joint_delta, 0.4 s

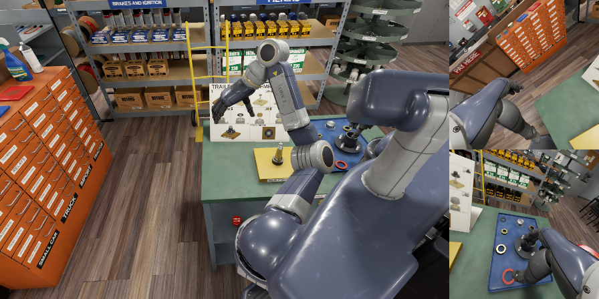R joints 106 57 -47 123 56 -105 44, 307 -485 203, 21 16 -96, 59 -81 -1, 61, tips 15 9 125, 24 86 126, 6 86 125, -10 40 66, -22 39 59. L joints -63 97 39 65 -99 -114 43, 484 5 375, 2 -10 -99, -56 -82 8, 96, tips 15 12 123, 21 -106 124, 4 -106 125, -13 -107 122, -28 -104 102. Torso joints 580. Base. Camera -29 370 813, 61 -39 -69, -55 -84 -2

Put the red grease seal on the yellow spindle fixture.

R463523270539274402836502t500498500i500501500m500500500r500500500l501500501 L500502499498499499500500 T499 B500500500
